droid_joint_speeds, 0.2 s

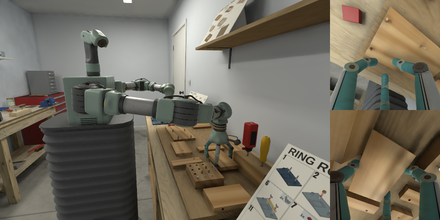R joints 85 27 -96 68 -121 97 12, 609 -196 50, 0 -1 -100, -100 -1 0, 99, tips 0 -69 146, 40 30 147, -42 32 147. L joints 90 57 -95 107 -123 101 -6, 476 307 106, 2 -2 -100, 90 -43 2, 40, tips 0 28 146, 24 -14 146, -24 -14 146. Torso joints 405. Base. Camera 229 -854 462, 17 96 -22, 98 -18 -1

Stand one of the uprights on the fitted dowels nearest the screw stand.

[0.23, 0.02, 0.03, 0.07, 0.15, 0.28, -0.02, 0.43, 0.000, 0.000, 0.000, 0.008, -0.003, -0.001, -0.005, -0.005, -0.001, 0.11, -0.08, 0.23, 0.43, 0.04, 0.00, 0.32, 0.72, 0.000, 0.000, 0.000, 0.000, 0.000, 0.000, 0.000, 0.000, 0.000, 0.000, 0.000, 0.000, 0.00]
